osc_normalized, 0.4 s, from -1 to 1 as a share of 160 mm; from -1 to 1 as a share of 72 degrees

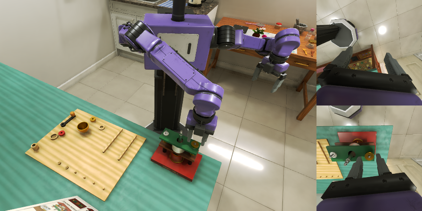R 579 53 1001, 0 0 -100, 31 95 0, 40. L 291 409 1051, 0 0 -100, 87 50 0, 94. Base. Camera 978 -98 1553, -72 1 -69, 0 100 2

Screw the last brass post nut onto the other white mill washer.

[-0.186, -0.381, 0.153, 0.001, 0.001, 0.089, 0.14, 0.000, 0.002, -0.001, 0.000, 0.000, 0.000, -1.00, 0.000, 0.000, 0.000]
